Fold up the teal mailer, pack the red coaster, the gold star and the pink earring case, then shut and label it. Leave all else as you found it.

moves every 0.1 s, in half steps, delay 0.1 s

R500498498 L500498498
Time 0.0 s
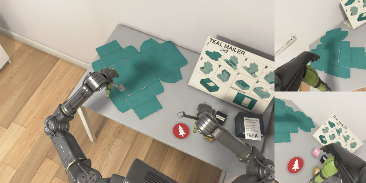C561 R573789374500600500531500595096t515488623i521606624m504606625r487607622l472604602e625771311 L472784414500600500470500405096t515512623i521394624m504394625r487393622l472396602e415784361

R500492498 L500492498
R500478498e500482500 L500478498e502482500
R500462498e500464500 L501462496e500464500
R501452496e500456500 L501450496e502456500
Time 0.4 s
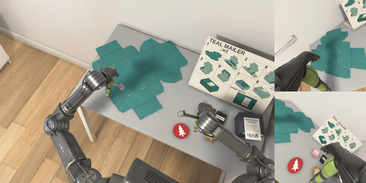C561 R573785374500600500531500595096t515488623i521606624m504606625r487607622l472604602e624769312 L472780414500600500470500405096t515512623i521394624m504394625r487393622l472396602e415782361

R501450496e500456500 L501450496e503454503
R500452498e500456500 L500452498e502454502
R500464498e500464500 L500462498e500462500
R500480498e502476498 L500476498e498474498
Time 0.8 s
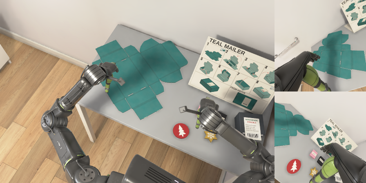C561 R573775374500600500531500595096t515488623i521606624m504606625r487607622l472604602e624759312 L472770414500600500470500405096t515512623i521394624m504394625r487393622l472396602e415772361

hold
R501498496
hold
hold
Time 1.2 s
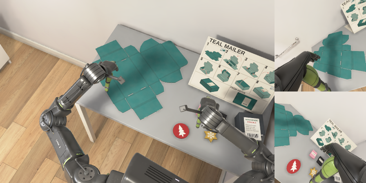C561 R573774374500600500531500595096t515488623i521606624m504606625r487607622l472604602e625756311 L472769414500600500470500405096t515512623i521394624m504394625r487393622l472396602e414769361

hold
B500503499
B502509498
B504519496
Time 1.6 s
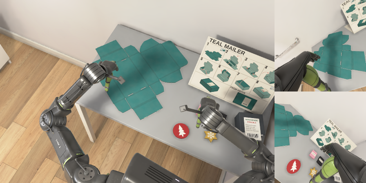C561 R573774374500600500531500595096t515488623i521606624m504606625r487607622l472604602e624756312 L472768414500600500470500405096t515512623i521394624m504394625r487393622l472396602e414769361

B506528494
B507537492
B508544491
B510550490
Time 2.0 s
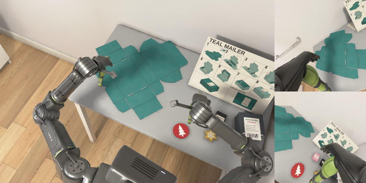C561 R563774379500600500533500594096t515488623i521606624m504606625r487607622l472604602e614756316 L463769422500600500468500405096t515512623i521394624m504394625r487393622l472396602e405769368

B511555489
B512558488
B512560487
B512561487
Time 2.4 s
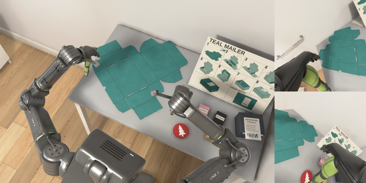C561 R544774390500600500537500593096t515488623i521606624m504606625r487607622l472604602e595756323 L446769435500600500464500407096t515512623i521394624m504394625r487393622l472396602e388769384

B512560487
B511557488
B510554489
B510548490
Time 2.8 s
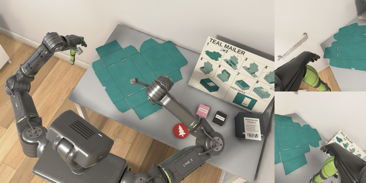C561 R525774401500600500540500592096t515488623i521606624m504606625r487607622l472604602e574756333 L429769451500600500461500408096t515512623i521394624m504394625r487393622l472396602e369769402

B508541491
B506534493
B505525495
B504516496
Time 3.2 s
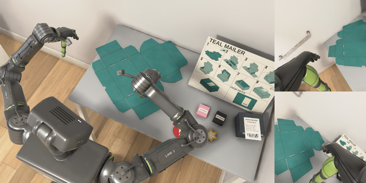C561 R513774409500600500542500591096t515488623i521606624m504606625r487607622l472604602e559756340 L418769461500600500458500409096t515512623i521394624m504394625r487393622l472396602e356769415

B501507498
hold
hold
hold
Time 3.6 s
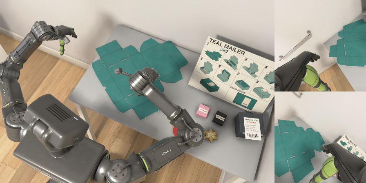C561 R512774410500600500543500590096t515488623i521606624m504606625r487607622l472604602e556756342 L417768463500600500458500409096t515512623i521394624m504394625r487393622l472396602e354769418

hold
R498498502
hold
hold
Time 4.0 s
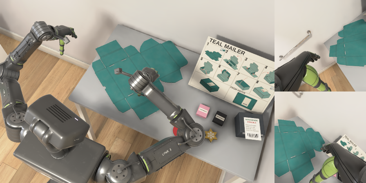C561 R512774411500600500543500590096t515488623i521606624m504606625r487607622l472604602e555756342 L417769463500600500458500409096t515512623i521394624m504394625r487393622l472396602e353769418

hold
hold
R498500500
R494500501501498504500
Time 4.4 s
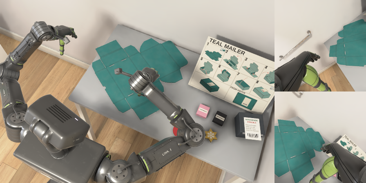C561 R512774410500600500543500590096t515488623i521606624m504606625r487607622l472604602e555756342 L417769463500600500458500409096t515512623i521394624m504394625r487393622l472396602e353769418

R489502502502498509500
R487504503504498511500
R485506505503496513500e503504495
R480506506505496515500e504500493
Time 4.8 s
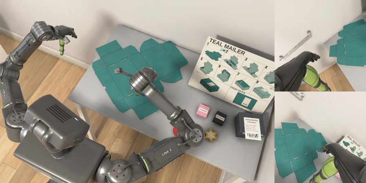C561 R509775412493600502541501591096t515488623i521606624m504606625r487607622l472604602e555758342 L417769463500600500458500409096t515512623i521394624m504394625r487393622l472396602e353769418

R474506506506496520500e504508493
R470506507505496524500e504510493
R467506509506496528500e501514494
R463504508507496530500e507516487
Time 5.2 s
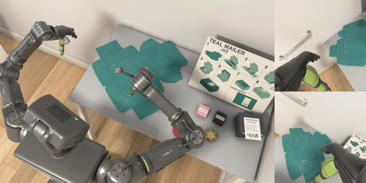C561 R502776414478597505538504593096t515488623i521606624m504606625r487607622l472604602e556759341 L417769463500600500458500409096t515512623i521394624m504394625r487393622l472396602e353769417

R461502508506496534500e505516489
R457496507508496539500e502516490
R457492507507496541500e505518487
R457488507506496545500e506518485
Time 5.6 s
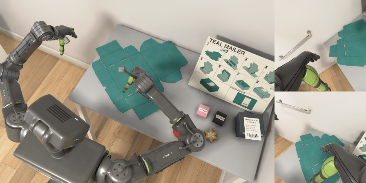C561 R492776417452587509533508594096t515488623i521606624m504606625r487607622l472604602e557762338 L417769463500600500458500409096t515512623i521394624m504394625r487393622l472396602e353769418

R457480507507500549500e506518483
R460474505508502553500e504522482
R464468504506502555500e506522481
R470460505505502559500e507520479
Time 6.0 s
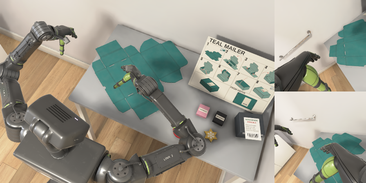C561 R482771419423563513528515595096t515488623i521606624m504606625r487607622l472604602e558766335 L417769463500600500458500409096t515512623i521394624m504394625r487393622l472396602e353769418

R478452505506504563500e505520479
R488446506506508565500e505520477
R501444506505508567500e505520477
R515440507505510569500e503522476
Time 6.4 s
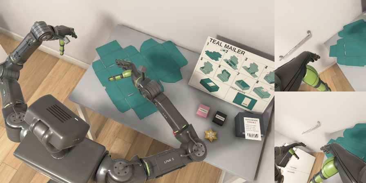C561 R477759421404521518522523595096t515488623i521606624m504606625r487607622l472604602e559770330 L417769463500600500458500409096t515512623i521394624m504394625r487393622l472396602e353769418

R531436509502512572500e503522476
R548434507501514576500e504520474
R568438507499516584500e505520470
R591444506493516593500
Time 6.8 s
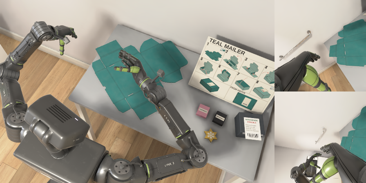C561 R486743423410466527515532593096t515488623i521606624m504606625r487607622l472604602e560774325 L417769463500600500458500409096t515512623i521394624m504394625r487393622l472396602e353769418

R609460509482514598500
R606476510474510595500
R588492510468502585500e505498479
R568504507466494576500
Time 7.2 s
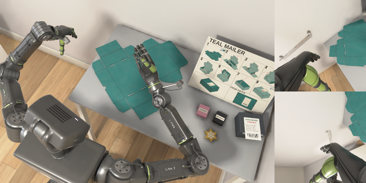C561 R510734426455421542494550586096t515488623i521606624m504606625r487607622l472604602e562776318 L417769463500600500458500409096t515512623i521394624m504394625r487393622l472396602e353769418

R552510506465488570500
R538512505466484566500e505492487
R526512502469482565500e503498488
R519512498469480565500e503496488
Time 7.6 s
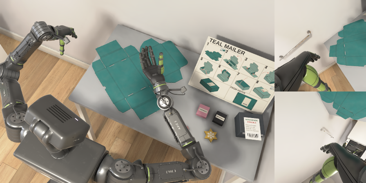C561 R522737429494421561456557569096t515488623i521606624m504606625r487607622l472604602e563776314 L417769463500600500458500409096t515512623i521394624m504394625r487393622l472396602e353769418

R515510495469478565500e503494488
R512508494471478565500
R508506494473480564500
R504504491473480564500
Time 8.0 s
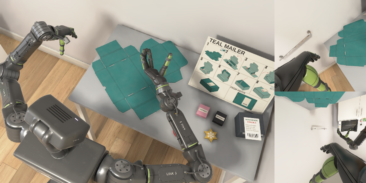C561 R526740429517440578421539548096t515488623i521606624m504606625r487607622l472604602e563774311 L417769463500600500458500409096t515512623i521394624m504394625r487393622l472396602e353769418

R505504489475480564500
R503502488475482564500e500502492
R505502489473486566500
R507504489469488571500
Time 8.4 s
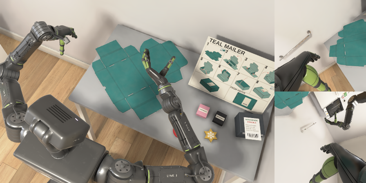C561 R528742427528469591405503531096t515488623i521606624m504606625r487607622l472604602e564773308 L417769463500600500458500409096t515512623i521394624m504394625r487393622l472396602e353769418

R511510488464492576500
R515524487455500578500e500504490
R516538485448506574500e497514495
R516548485448512564500e496516499
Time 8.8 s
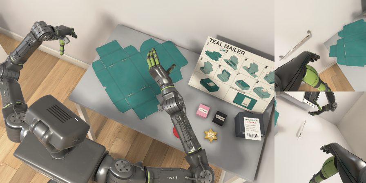C561 R531748425530515594416458534096t515488623i521606624m504606625r487607622l472604602e564773306 L417769463500600500458500409096t515512623i521394624m504394625r487393622l472396602e353769418

R514552483453514551500e496516501
R515554481455516543500e495516503
R515556479457518537500e495514505
R514558476457518533500e495514505
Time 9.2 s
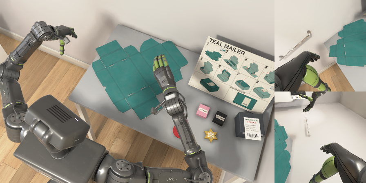C561 R534762421525558578440446559096t515488623i521606624m504606625r487607622l472604602e563776305 L417769463500600500458500409096t515512623i521394624m504394625r487393622l472396602e353769418

R510558474460516530500e495514505
R506556473461516526500e496512507
R504554472462514524500e496510509
R502552472464514523500e496508507
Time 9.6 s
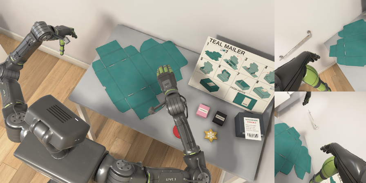C561 R536777415517583553460457581096t515488623i521606624m504606625r487607622l472604602e562779306 L417769463500600500458500409096t515512623i521394624m504394625r487393622l472396602e353769418

R500548471467512519500e494512507
R496544472467510517500e496510509
R496538472470510516500e495508511
R496532474475508513500
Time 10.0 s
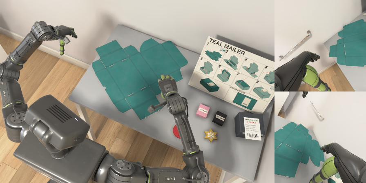C561 R535788408507595529473474593096t515488623i521606624m504606625r487607622l472604602e561781307 L417769463500600500458500409096t515512623i521394624m504394625r487393622l472396602e353769418

R495526476479506510500
R497522479482506508500
R498516483484504507500e496508509
R497510487488502506500
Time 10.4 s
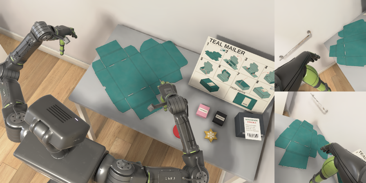C561 R534794403501599514480487597096t515488623i521606624m504606625r487607622l472604602e561782308 L417769463500600500458500409096t515512623i521394624m504394625r487393622l472396602e353769418

R498508491493502505500
R499502494496502501500
hold
hold
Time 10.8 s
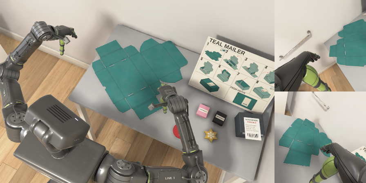C561 R534796401498600508481491598096t515488623i521606624m504606625r487607622l472604602e561783309 L417769463500600500458500409096t515512623i521394624m504394625r487393622l472396602e353769418

hold
hold
hold
R498498498
R498496498
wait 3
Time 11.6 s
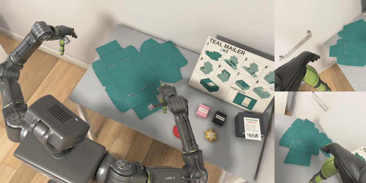C561 R534796401498600508481491598096t515488623i521606624m504606625r487607622l472604602e561783309 L417769463500600500458500409096t515512623i521394624m504394625r487393622l472396602e353769418

L500500498
L512506503500502500500
L534522512498504500500
L561544520494508499500e550528516
L587566522494512501500e568542516
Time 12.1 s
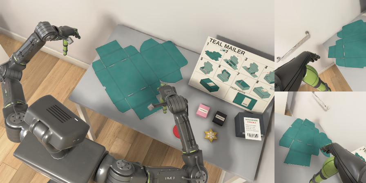C561 R534795401499600509481491598096t515488623i521606624m504606625r487607622l472604602e561783309 L422772465501600499456499410096t515512623i521394624m504394625r487393622l472396602e356770419

L607582518493514503500e583544515
L615590510495516503500e588546508
L609590498497516503500e586546501
L597580489499516504500e577540495
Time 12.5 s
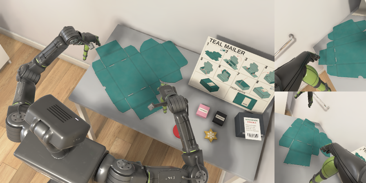C561 R534796401498600508481491598096t515488623i521606624m504606625r487607622l472604602e561783309 L449793468497600493445493417096t515512623i521394624m504394625r487393622l472396602e378782421

L575562486499512504500e561530493
L545536490500508502500e538518494
L518514494
hold
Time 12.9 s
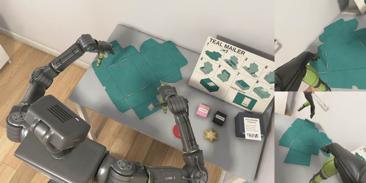C561 R534796401498600508481491598096t515488623i521606624m504606625r487607622l472604602e561783309 L460803466494600492440490421096t515512623i521394624m504394625r487393622l472396602e386786420

hold
hold
L498498500
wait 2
L497496497
hold
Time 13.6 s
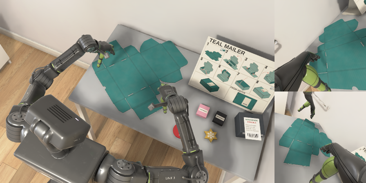C561 R534796401498600509481491598096t515488623i521606624m504606625r487607622l472604602e561783309 L460803466495600493440491421096t515512623i521394624m504394625r487393622l472396602e387786420

hold
hold
Rt511507502i500505498m500502500 L498498500
Rt543533499i502515493m500510498r499506498l499501499
Rt559563483i504530481m500524494r498514495l496506496
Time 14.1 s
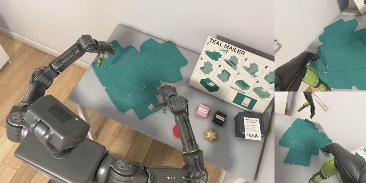C561 R534796401498600509481491598096t521491624i521608623m504608625r487607622l472604602e561783309 L460803466495600493440491421096t515512623i521394624m504394625r487393622l472396602e387786420

Rt545585463i505529479m500538483r496528485l492513489
Rt501586452i504524478m500535480r496529480l491515487
Rt484556466i502511488m501517488r497521484l492513487
Rt484526483i501503496m501508492r499507494l495508492
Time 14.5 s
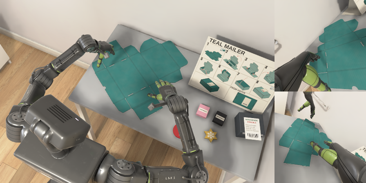C561 R534796401498600509481491598043t572587586i526640602m504649607r483637605l464615594e561783309 L460803466495600493440491421096t515512623i521394624m504394625r487393622l472396602e387786420

Rt492507496i501501499m500498501
Rt495497506i502492508m500461520r501483512l499501499
Rt489488514i502481514m500407509r504431517l504465517
Rt481482516i502475517m501396464r507400483l514425503
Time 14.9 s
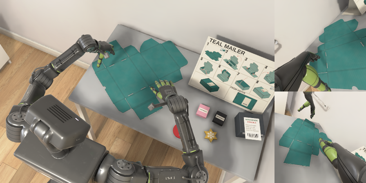C561 R534796401498600509481491598018t557599580i528636605m504628620r483631609l461620589e561783309 L460803466495600493440491421096t515512623i521394624m504394625r487393622l472396602e387786420

Rt478483511i502485510m501432442r506418449l516421469
Ri501489505m501479455r504464442l507453450
Rt492495502i500493503l505488466
Rt498497501m500500493l504501489
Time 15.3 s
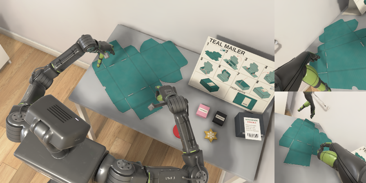C561 R534796401498600509481491598000t534581594i530614620m505539570r490536565l476536562e561783309 L460803466495600493440491421096t515512623i521394624m504394625r487393622l472396602e387786420

Rm500501495r500501497l501501496
Rt500498500m500501496 Lt511493502i500495498m500498500
Lt543468499i502485493m500490498r500495498l499499499
Lt559437483i504470481m500476494r498486495l496494496
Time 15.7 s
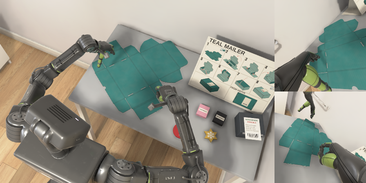C561 R534796401498600509481491598000t533579594i529610621m506540564r490538559l478537555e561783309 L460803466495600493440491421096t521509624i521392623m504393625r487393622l472396602e387786420

Lt545415463i505471479m500462483r496472485l492487489
Lt502413452i504476478m500465480r496470480l491485487
Lt484443466i502489488m500483488r497479484l492487487
Lt480473484m500491491r498490490l495492492
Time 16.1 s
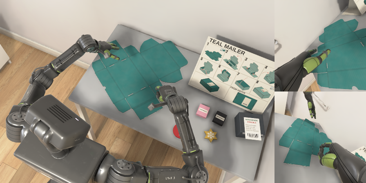C561 R534796401498600509481491598000t533578594i529610621m506540564r490538559l478537555e561783309 L460803466495600493440491421041t574412582i526360602m504352607r484362605l464385594e387786420

Lt488493498r499495495
R498500498 L498500500t493497499l499497496
R511528505 L505524503t496498499r500499499l499498497
R527562515 L512556509l499498497
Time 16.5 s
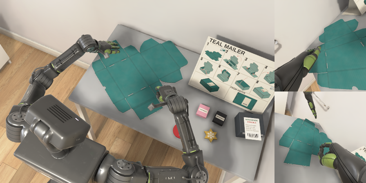C561 R534796401498600509481491598000t533578594i529610621m506540564r490538559l478537555e561783309 L460803466495600493440491421029t556397575i526359601m504347602r482355597l461379587e387786420

R534582520 L518574512
R534584520 L522576511
R530584519 L518574510
R527584516 L513570507
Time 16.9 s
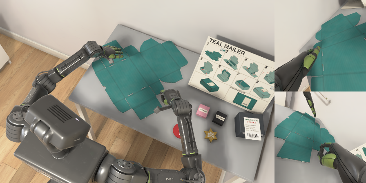C561 R542815406498600508481492598000t533578594i529610621m506540564r490538559l478537555e559788306 L465820469494600492440490421028t555396574i526359601m504346602r482356598l460377585e389791418

R515580507 L507560504
R502574500 L504552501
R496556499 L502540500
R497538497 L498530500
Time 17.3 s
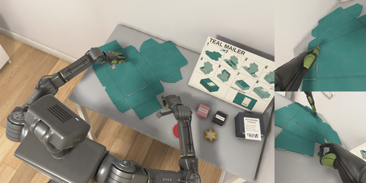C561 R545832407498600508481492598000t533578594i529610621m506540564r490538559l478537555e555794305 L467833470494600492440491421028t555396574i526359601m504346602r482356598l460377585e391796415

R497518497 L496516499
R498506498
L498502500m501501501
R498504500i500498501 Lm501502502
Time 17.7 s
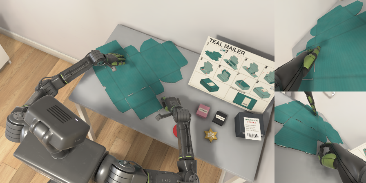C561 R545835407498600510481490598000t533578594i529612621m506540564r490538559l478537555e554796304 L466836470495600493440492421029t555396574i526359601m504345600r482356598l460377585e391798413

hold
R491504496i499497501 L498502500
R482506490 Lm500502503
R483506486 L486502489498502502500
R488504483i502496502 L473500475498506502500i501497496
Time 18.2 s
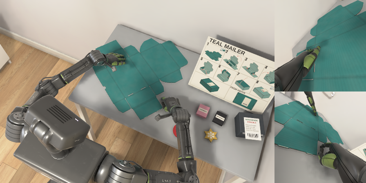C561 R544836407498599510482490598000t533578594i527612620m506540564r490538559l478537555e554796304 L467836470495600494440492421029t555396574i526359601m504346601r482356598l460377585e391798413

R492502480496498499500i502494502 L463500465498508502500
R493502476496496499500i502493503 L456498457495508503500m500503503
R494502474i502492503 L453498452495510503500
R494502472i501492503 L450498448495512503500i500497496m501504504e439502488
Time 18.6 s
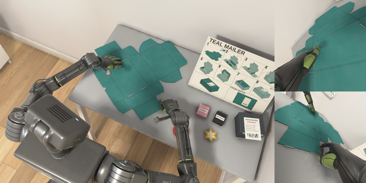C561 R542836403498599510481490598000t533578594i528613620m506540564r490538559l478537555e555795300 L460836464494600493436491424029t555396574i527359600m504345600r482356598l460377585e382801411

R495504470496496499500 L448498441495512503500m501505505
R495504470i500491503 L446498438495512503500m501505506
R497504469 L447498435495514505500i500498497
R497504467496496499500i500491503 L448496431495514505500m500505506
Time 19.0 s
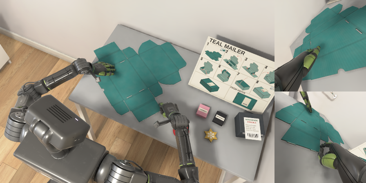C561 R542836398498599510479490597000t533578594i529612620m506540564r490538559l478537555e556793295 L449835452492599493429490430029t555396574i527359600m505346601r482356598l460377585e368801408

R497504467i500491503 L451498429495514505500
R497504469i500491503 L453498430493514505500
R497504469496498501500i499491503 L455498428493514505500
R497504469496496501500 L457498427495514505500
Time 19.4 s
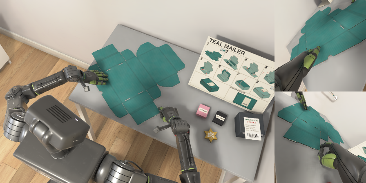C561 R541836392498599510478490597000t533578594i530611621m506540564r490538559l478537555e557790289 L439835438489599492423487438028t555396574i526359601m504346602r482356598l460377585e355800403

R498504471496496499500i499491503 L461498429495512505500
R498504473 L466498435495512505500
R498504473496498499500 L469500439495512505500
R500504475 L472500442495510505500
